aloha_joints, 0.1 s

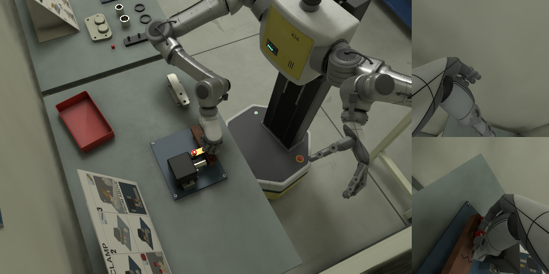R joints 65 32 -74 122 39 -65 22, 536 88 79, 32 -7 -95, 21 98 0, 3, tips 17 37 122, 19 65 123, 7 47 76, -11 44 68. L joints 91 122 -56 136 -112 91 -23, 448 479 441, 89 2 -45, 10 -98 15, 104, tips 9 10 133, 25 -112 135, 6 -113 135, -11 -113 131. Torso joints 716. Base. Camera 934 567 1282, -31 -38 -87, -80 60 3
[1.583, 2.121, -0.974, 2.377, -1.960, 1.583, -0.403, 1.00, 0.009, 0.010, 0.133, 0.025, -0.112, 0.135, 0.006, -0.113, 0.135, -0.011, -0.113, 0.131, 1.133, 0.562, -1.298, 2.134, 0.678, -1.136, 0.386, 0.03, 0.017, 0.037, 0.122, 0.019, 0.065, 0.123, 0.007, 0.047, 0.076, -0.011, 0.044, 0.068, 0.716, 0.000, 0.000, 0.000]

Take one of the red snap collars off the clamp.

[1.582, 2.121, -0.974, 2.378, -1.960, 1.583, -0.402, 1.00, 0.009, 0.010, 0.133, 0.025, -0.112, 0.135, 0.006, -0.113, 0.135, -0.011, -0.113, 0.131, 1.156, 0.568, -1.283, 2.149, 0.707, -1.151, 0.391, 0.00, 0.020, 0.062, 0.110, 0.024, 0.041, 0.108, 0.007, 0.047, 0.072, -0.011, 0.044, 0.065, 0.716, 0.000, 0.000, 0.000]
